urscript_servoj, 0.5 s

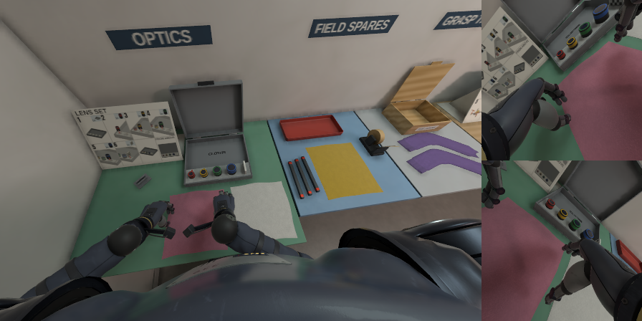R joints -7 5 -58 115 -33 -84 51, 309 37 857, 0 0 -100, 100 4 0, 96, tips 15 -12 123, 21 106 124, 4 106 125, -13 107 122, -28 104 102. L joints -22 57 -29 131 1 -53 55, 319 245 856, -1 -1 -100, -99 13 0, 26, tips 15 -26 125, 23 -67 125, 6 -67 126, -10 -40 66, -21 -39 60. Torso joints 810. Base. Head -9 57. Camera 119 -10 1508, 54 -9 -84, -16 -99 0
servoj([-0.1163, 0.0856, -1.0088, 2.0007, -0.5697, -1.4713, 0.8985]) # right
rq_move(0) # right
set_thumb([0.015, -0.012, 0.123]) # right
set_index([0.021, 0.106, 0.124]) # right
set_middle([0.004, 0.106, 0.125]) # right
set_ring([-0.013, 0.107, 0.122]) # right
set_little([-0.028, 0.104, 0.102]) # right
servoj([-0.3785, 0.9954, -0.5029, 2.2847, 0.0238, -0.9312, 0.9537]) # left
rq_move(187) # left
set_thumb([0.015, -0.026, 0.125]) # left
set_index([0.023, -0.067, 0.125]) # left
set_middle([0.006, -0.067, 0.126]) # left
set_ring([-0.010, -0.040, 0.066]) # left
set_little([-0.021, -0.039, 0.060]) # left
set_torso([0.810])
set_base([0.000, 0.000, 0.0000])
set_head([-0.1569, 0.9932])

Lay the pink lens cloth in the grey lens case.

servoj([-0.1212, 0.0751, -1.0182, 1.9772, -0.5815, -1.4570, 0.9132]) # right
servoj([-0.4054, 1.0100, -0.4913, 2.2727, 0.0120, -0.9009, 0.9668]) # left
rq_move(183) # left
set_thumb([0.015, -0.024, 0.125]) # left
set_index([0.023, -0.070, 0.126]) # left
set_middle([0.006, -0.065, 0.124]) # left
set_ring([-0.010, -0.041, 0.066]) # left
set_base([0.000, 0.000, -0.0003])
